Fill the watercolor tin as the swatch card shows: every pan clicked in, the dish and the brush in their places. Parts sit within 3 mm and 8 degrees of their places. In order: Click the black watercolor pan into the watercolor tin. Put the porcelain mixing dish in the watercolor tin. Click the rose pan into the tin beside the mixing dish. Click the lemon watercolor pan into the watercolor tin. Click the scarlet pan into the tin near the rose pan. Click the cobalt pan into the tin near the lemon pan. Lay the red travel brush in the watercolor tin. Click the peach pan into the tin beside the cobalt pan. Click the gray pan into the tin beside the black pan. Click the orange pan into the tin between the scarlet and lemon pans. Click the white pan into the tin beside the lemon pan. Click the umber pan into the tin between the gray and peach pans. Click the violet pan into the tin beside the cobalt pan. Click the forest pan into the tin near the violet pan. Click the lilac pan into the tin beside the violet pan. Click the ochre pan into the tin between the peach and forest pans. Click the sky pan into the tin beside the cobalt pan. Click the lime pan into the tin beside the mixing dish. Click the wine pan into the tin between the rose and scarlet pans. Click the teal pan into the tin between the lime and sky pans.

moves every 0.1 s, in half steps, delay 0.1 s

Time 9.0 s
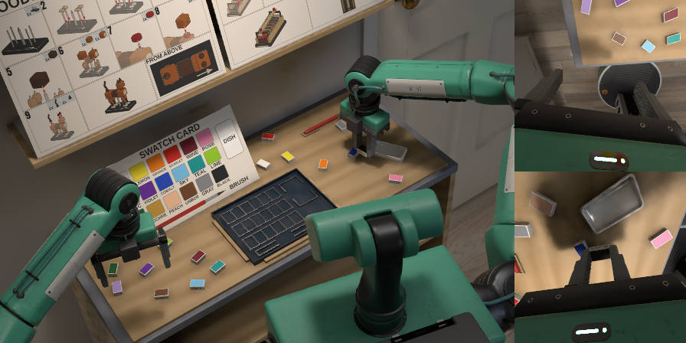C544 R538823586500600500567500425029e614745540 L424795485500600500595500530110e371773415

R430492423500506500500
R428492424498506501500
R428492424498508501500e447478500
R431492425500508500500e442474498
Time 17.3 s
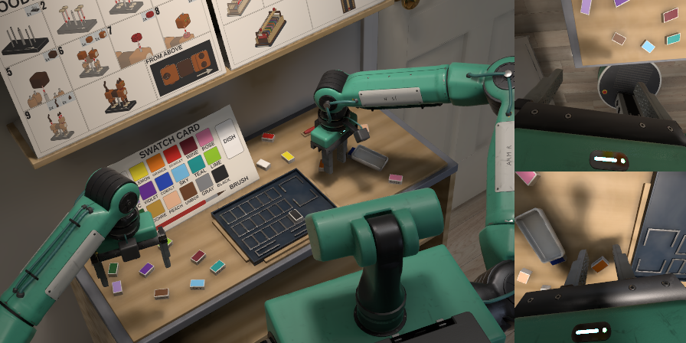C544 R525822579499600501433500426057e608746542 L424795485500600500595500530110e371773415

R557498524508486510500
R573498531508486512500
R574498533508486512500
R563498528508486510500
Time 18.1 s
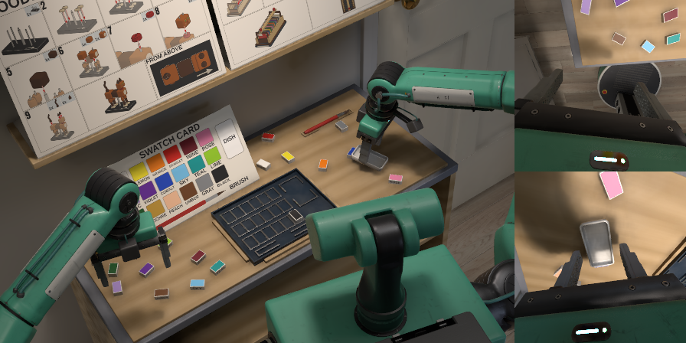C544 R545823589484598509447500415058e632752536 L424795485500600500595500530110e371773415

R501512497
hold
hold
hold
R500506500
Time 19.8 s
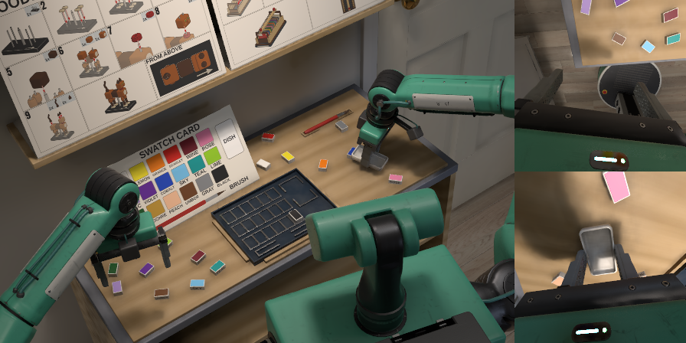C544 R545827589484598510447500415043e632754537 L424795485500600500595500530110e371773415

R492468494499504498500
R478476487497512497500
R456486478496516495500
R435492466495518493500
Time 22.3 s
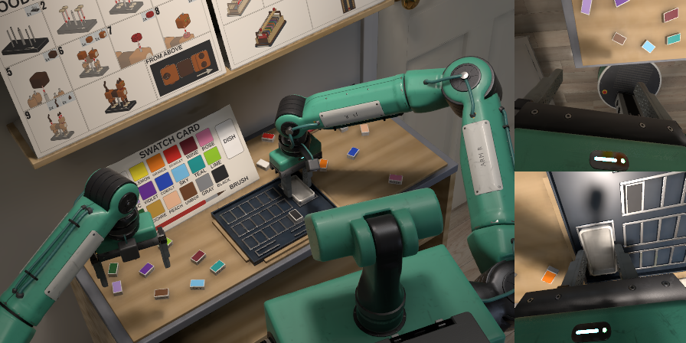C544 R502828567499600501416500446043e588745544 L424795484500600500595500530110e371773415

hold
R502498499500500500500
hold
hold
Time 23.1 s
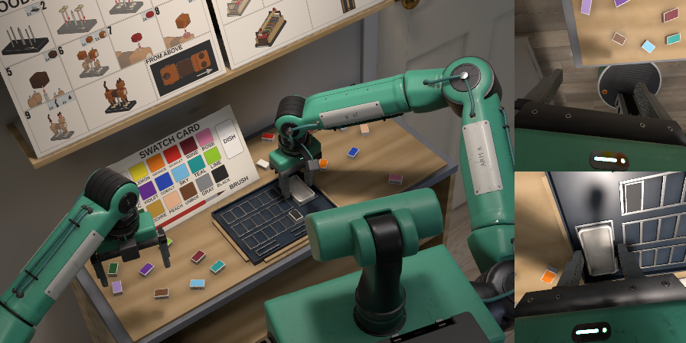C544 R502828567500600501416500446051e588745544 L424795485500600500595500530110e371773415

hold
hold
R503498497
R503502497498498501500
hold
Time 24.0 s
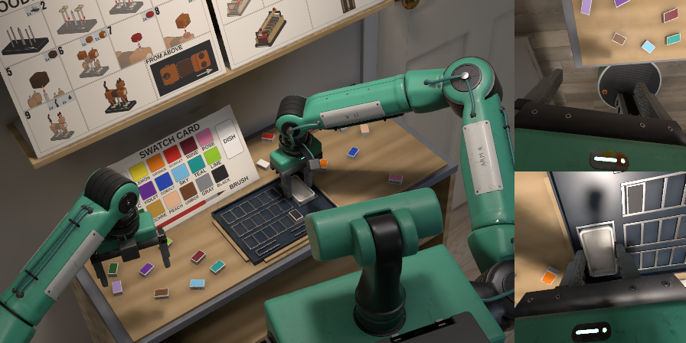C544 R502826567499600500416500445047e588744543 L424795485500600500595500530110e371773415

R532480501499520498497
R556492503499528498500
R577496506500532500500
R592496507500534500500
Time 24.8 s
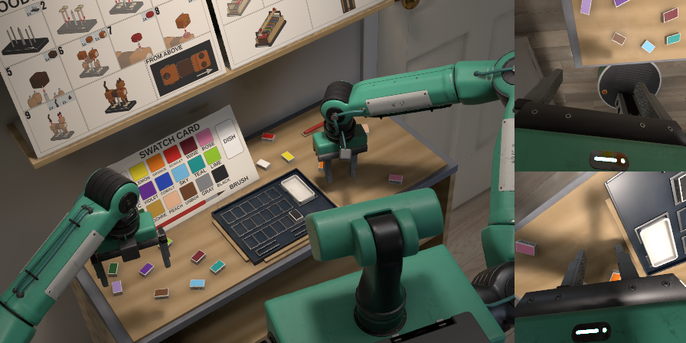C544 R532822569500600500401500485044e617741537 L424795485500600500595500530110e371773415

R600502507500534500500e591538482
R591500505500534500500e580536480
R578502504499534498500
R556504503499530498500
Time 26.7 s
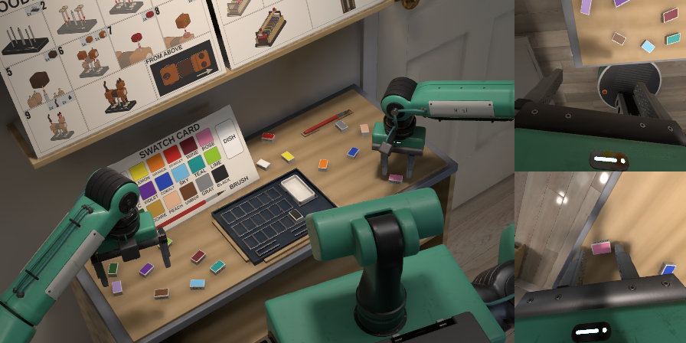C544 R559825572500600500404500527044e640752531 L424795485500600500595500530110e371773415

R497524497
R497522497
R499510498
hold
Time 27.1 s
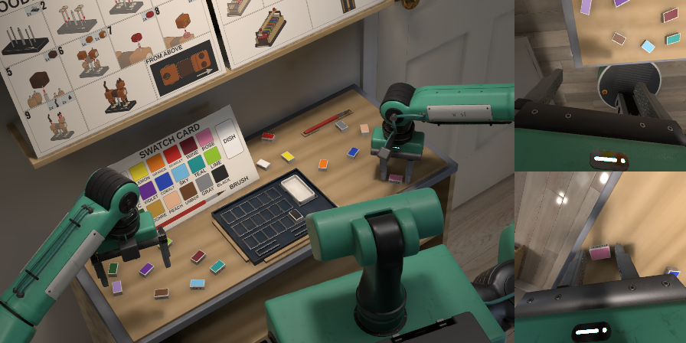C544 R558829572500600500404500528044e640753532 L424795485500600500595500530110e371773415

hold
R501498497500498500474
hold
hold
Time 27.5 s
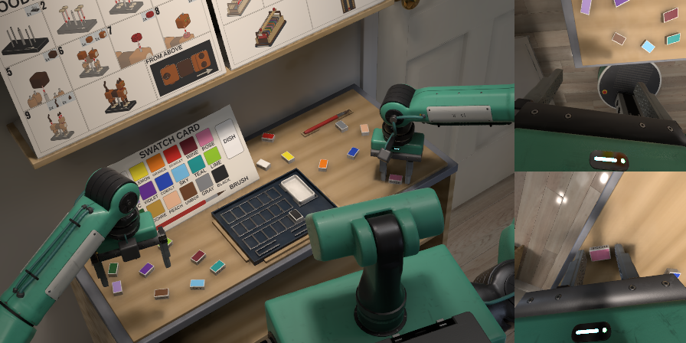C544 R558830572500600500404500527029e640753532 L424795485500600500595500530110e371773415

hold
R500496500
R500482500
R497468499500502500500
R484472497500510500500
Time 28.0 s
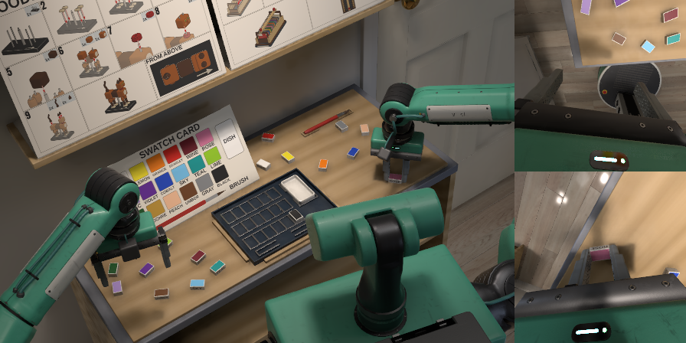C544 R558827572500600500404500527029e640752532 L424795485500600500595500530110e371773415

R464482496500518500500
R439490494502522499500
R416492492500524500500e424478530
R403492490500524500500e409474531
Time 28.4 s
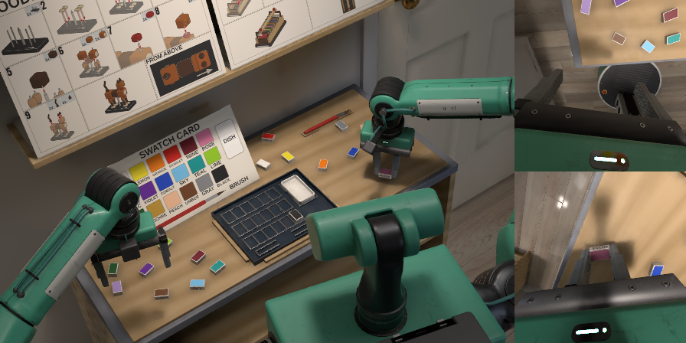C544 R548824571500600500408500540029e629748536 L424795485500600500595500530110e371773415

R399492492500524500500
R399494492500524500500
R399496490501526502500
R399496490501526502500
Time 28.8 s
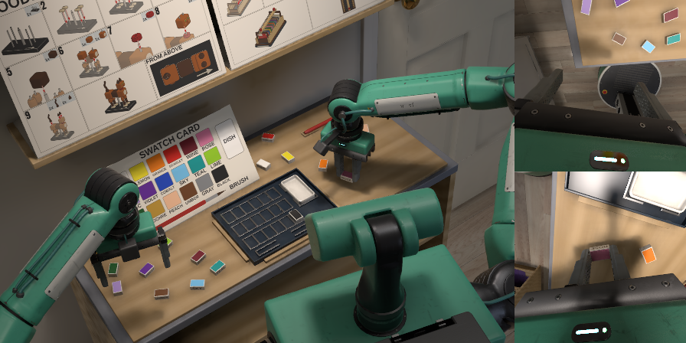C544 R525823569501600499418501557029e608745542 L424795485500600500595500530110e371773415

R399496492501524502500
R399498492502524499500
R403500490500524500500
R414500491501526502500
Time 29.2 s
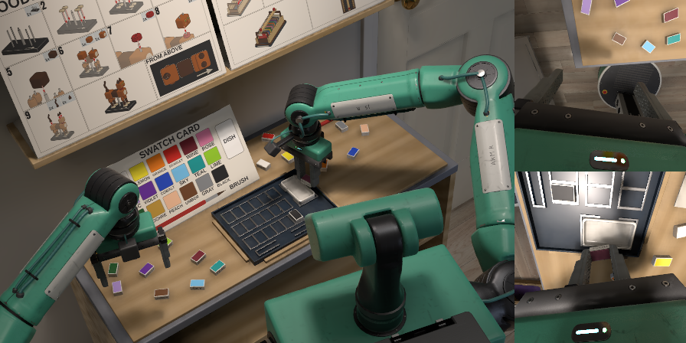C544 R502822567501600500430501571029e586745544 L424795485500600500595500530110e371773415

R430500493501526502500
R452502496501522502500e445500494
R471508497501516502500e464502496
R489514498501510502500
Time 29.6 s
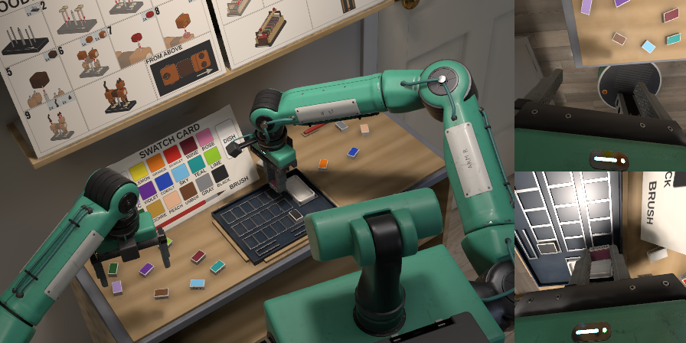C544 R488823566500600499444501583029e574745542 L424795485500600500595500530110e371773415

R499520498
R504512499
hold
hold
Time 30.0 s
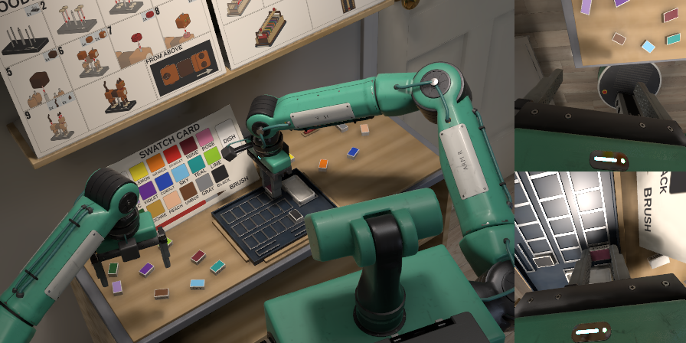C544 R487826566500600500446500584029e574746543 L424795485500600500595500530110e371773415

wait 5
R504500499
R504502499
R504506499
R502510499
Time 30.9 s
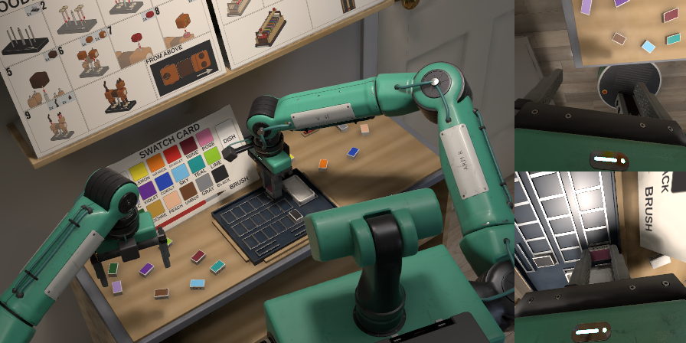C544 R487827566500600500446500584029e574746543 L424795485500600500595500530110e371773415

R502514499
R502516499
R504520499
R504518499
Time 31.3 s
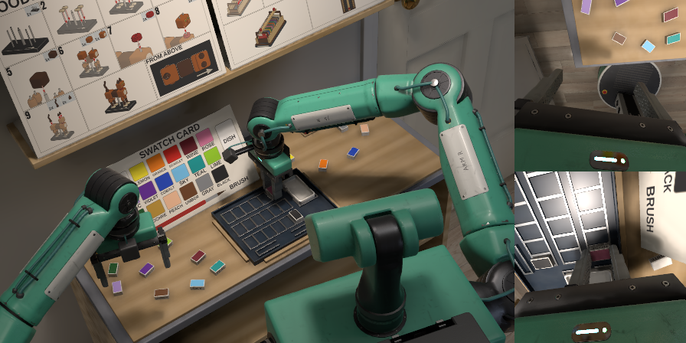C544 R487828566500600500446500584029e574747543 L424795484500600500595500530110e371773415

R502508499
R502500499499500498510
R502498499499500498506
hold
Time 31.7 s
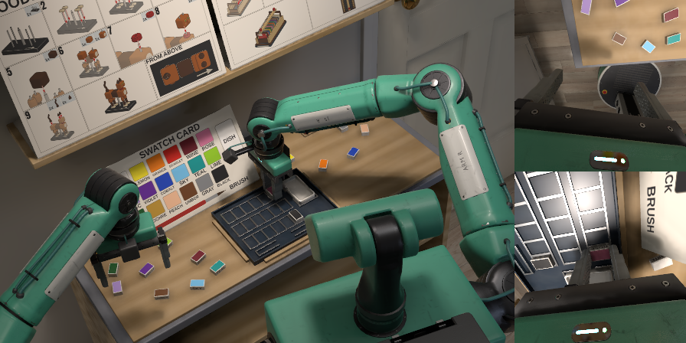C544 R487828566500600500446500584034e574747543 L424795485500600500595500530110e371773415

hold
hold
hold
hold
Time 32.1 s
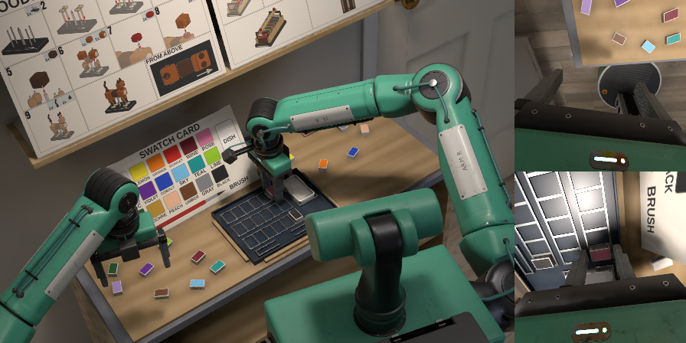C544 R487828566501600500446501584035e573747543 L424795485500600500595500530110e371773415

hold
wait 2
R504478499
R504462501
R507468513501498502500
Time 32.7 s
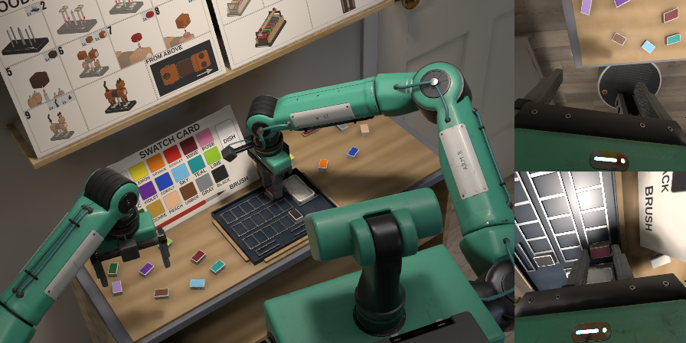C544 R488824566501600500446501584035e574745542 L424795485500600500595500530110e371773415

R511484530500496500509
R518496551500496500500
R524500568500496500500
R530502576500496500500
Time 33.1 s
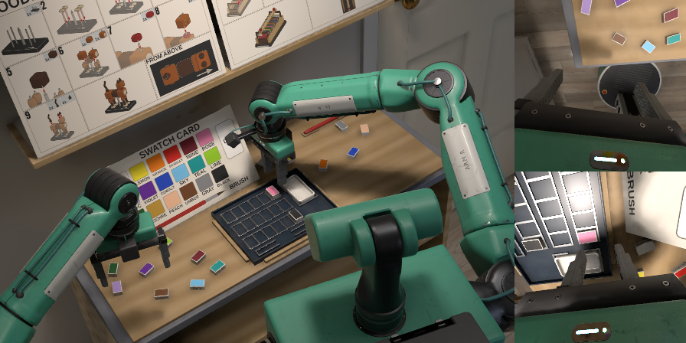C544 R491822577501600499444501583044e575748544 L424795485500600500595500530110e371773415

R530502578502496499500
R528504571502496499500
R521506558
R514506540503496501500
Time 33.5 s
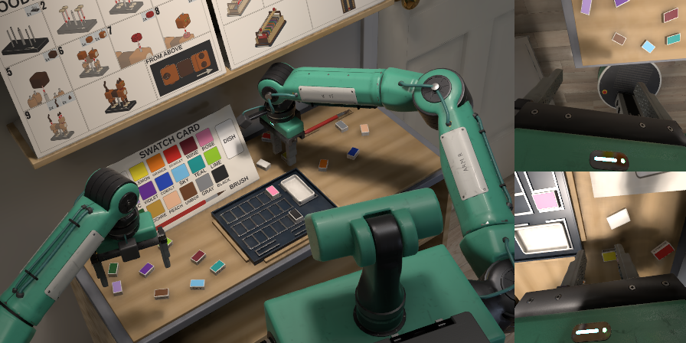C544 R496824592501600499441501581044e575753546 L424795485500600500595500530110e371773415

R511508524
R506508511
R503508503500500500500
hold
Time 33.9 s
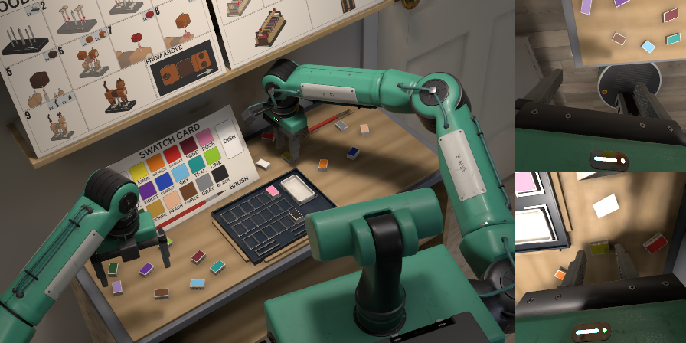C544 R497826596500600500440500580044e574756546 L424795485500600500595500530110e371773415

hold
hold
R503508497
R502518495
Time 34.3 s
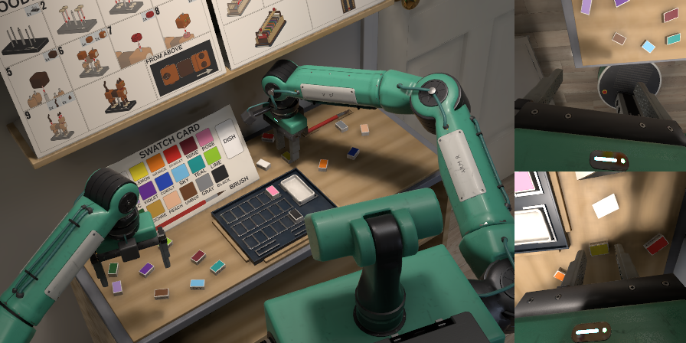C544 R497827596501600500440500580044e574756547 L424795485500600500595500530110e371773415

R502518495
R501508497
R502502499
hold
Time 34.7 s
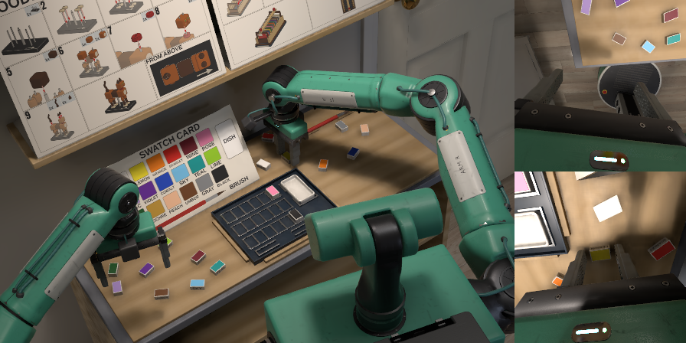C544 R497829596501600500440500580044e574757547 L424795485500600500595500530110e371773415

R502498499500500500474
hold
hold
hold
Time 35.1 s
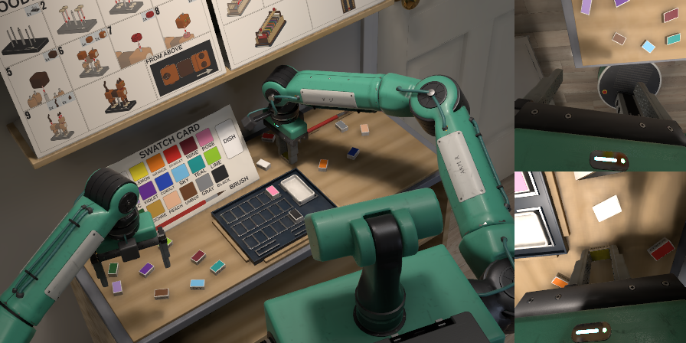C544 R497829596501600500440501580029e574757547 L424795485500600500595500530110e371773415

R504494499
R504480499
R501468496
R498472482500502500500
R494482466
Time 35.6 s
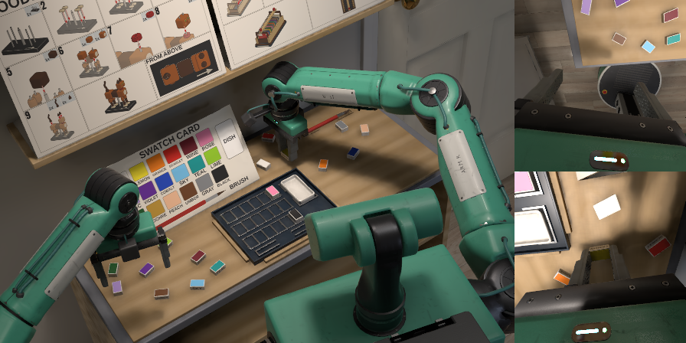C544 R497825595501600500440500580029e575754546 L424795485500600500595500530110e371773415

R489488445500502500500
R480490426500504500500
R472492417
R464492413498502501500e483474487
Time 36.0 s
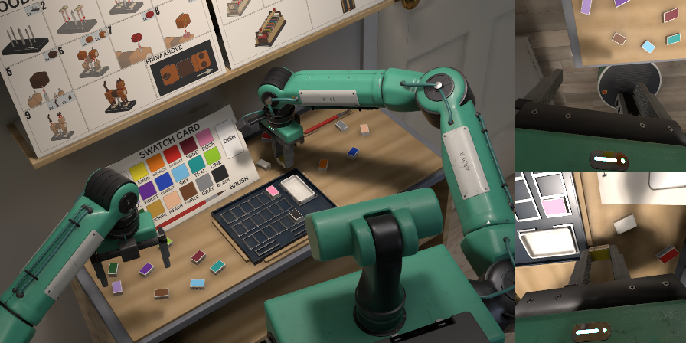C544 R493823582501600501442500582029e576749544 L424795485500600500595500530110e371773415

R457494416498502501500
R450494420
R442496427500502500500
R437496438500504500500
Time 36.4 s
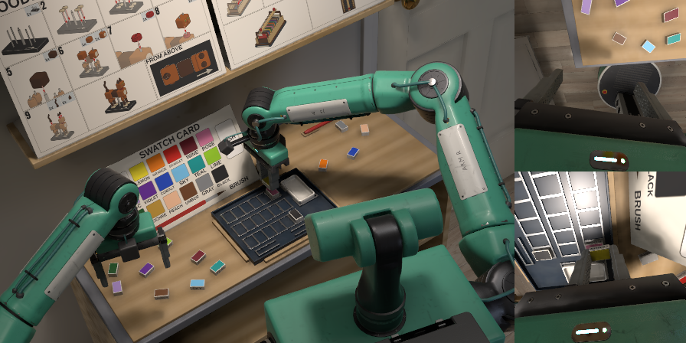C544 R483822564501600500443501582029e568744541 L424795485500600500595500530110e371773415

R439498450
R447500464499502503500
R462504477501502502500
R476508487501502502500
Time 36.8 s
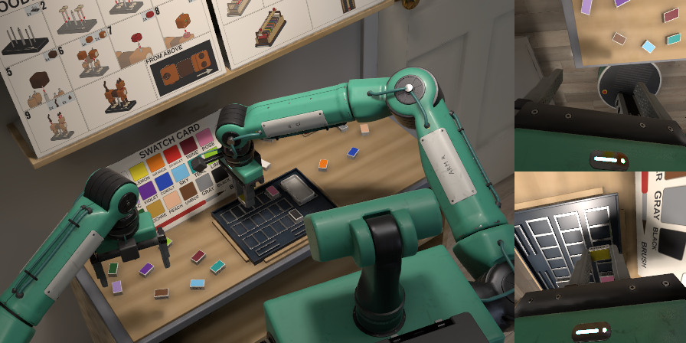C544 R471822555501600500445501584029e559745539 L424795485500600500595500530110e371773415

R489516493
R499520496
R504512499
R502502499
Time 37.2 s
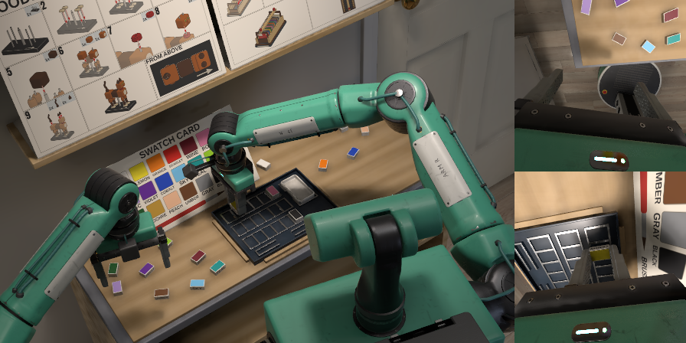C544 R467826553500600500446500584029e556747538 L424795485500600500595500530110e371773415

hold
hold
R502500499500502500500
R502504499
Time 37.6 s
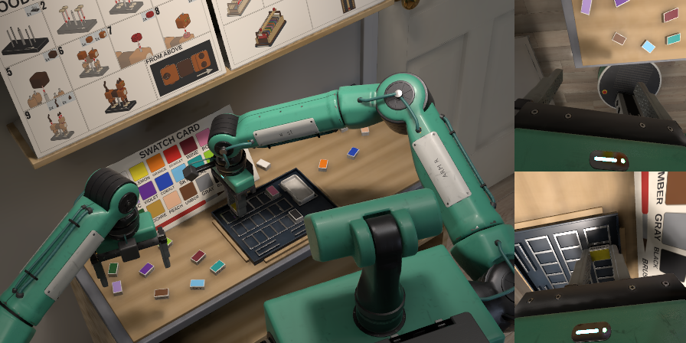C544 R467826553500600500446500584029e556747538 L424795485500600500595500530110e371773415

R502508499
R504510499
R504514499
R502518499
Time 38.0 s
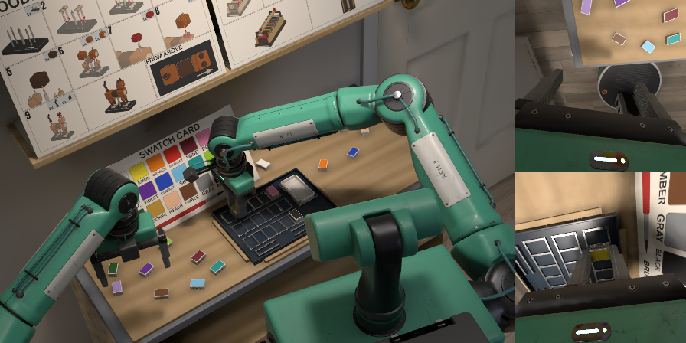C544 R467828553500600500447500585029e556748539 L424795485500600500595500530110e371773415

R502520499
hold
R501508497
R501500497500500500510
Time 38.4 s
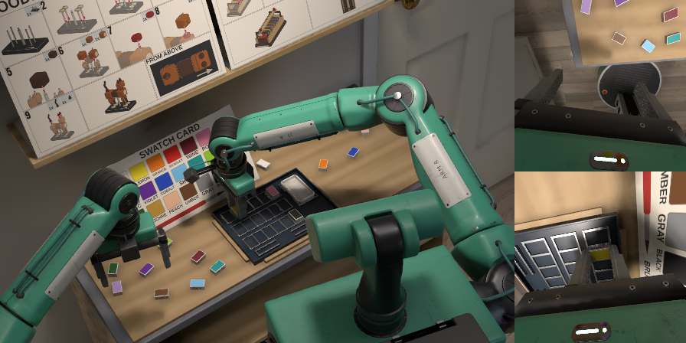C544 R468828553500600500447500585029e555748539 L424795484500600500595500530110e371773415

R501498497500500500506
hold
R502496499
hold
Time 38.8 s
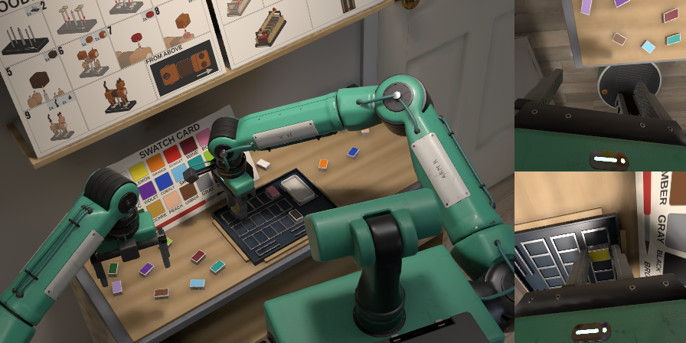C544 R467829553501600500447501585035e555748539 L424795485500600500595500530110e371773415

hold
hold
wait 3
R502476499
R506460498
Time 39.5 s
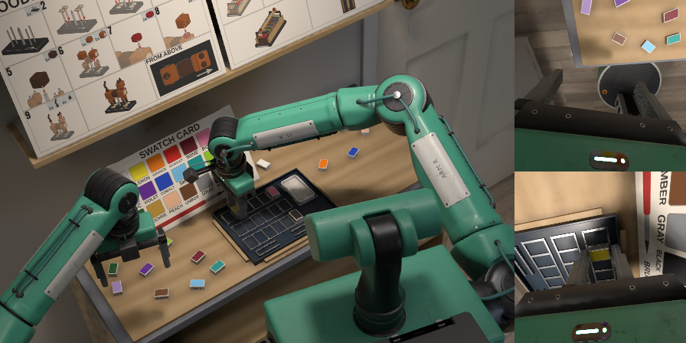C544 R467828553501600500447501585035e556747538 L424795485500600500595500530110e371773415

R519466495501508502500
R537484495499518503497
R561494504499524503500
R577498513497526503500
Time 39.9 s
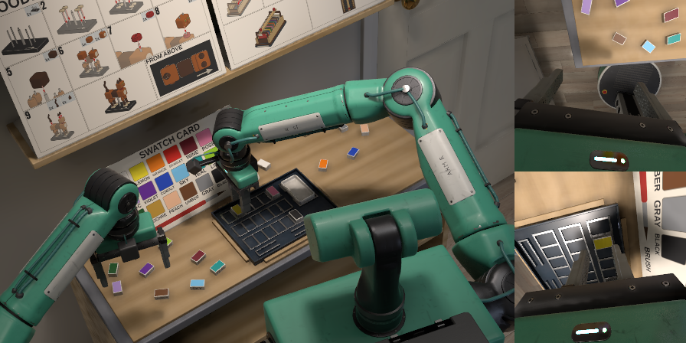C544 R473822553499600500454500589032e564742539 L424795485500600500595500530110e371773415

R577498536497526503500
R567498561499526504500
R547500579499526504500
R530502589499526503500
